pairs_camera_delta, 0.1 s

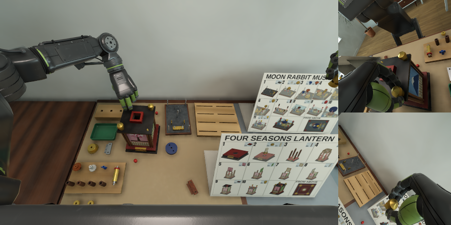R 394 -80 334, 0 57 82, -40 -75 52, 18, tips 15 28 124, 23 61 125, 7 61 125, -10 43 56, -22 42 51. L -175 -34 595, 1 58 82, -49 -71 51, 20, tips 15 -28 125, 24 -62 126, 7 -63 127, -10 -40 66, -21 -39 59. Base. Head 0 55. Camera 684, 0 -57 -82

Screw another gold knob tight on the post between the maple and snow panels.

R: position x=+0 y=+0 z=+0 rotation rx=+0.0 ry=+0.0 rz=+0.0 grip=-15 thumb thumb_x=+1 thumb_y=+12 thumb_z=-3 index index_x=-1 index_y=-6 index_z=-2 middle middle_x=+0 middle_y=-6 middle_z=-2 ring ring_x=+0 ring_y=+0 ring_z=+0 little little_x=+1 little_y=-1 little_z=+1 | L: position x=-1 y=+0 z=+1 rotation rx=+0.4 ry=-0.5 rz=+0.3 grip=-17 thumb thumb_x=+2 thumb_y=-19 thumb_z=-7 index index_x=-2 index_y=+9 index_z=-4 middle middle_x=-1 middle_y=+9 middle_z=-5 ring ring_x=+0 ring_y=+0 ring_z=-3 little little_x=+0 little_y=+0 little_z=-2 | base forward=+0 left=+0 turn_left=+0.0 | head pan=-0.2 tilt=-0.1
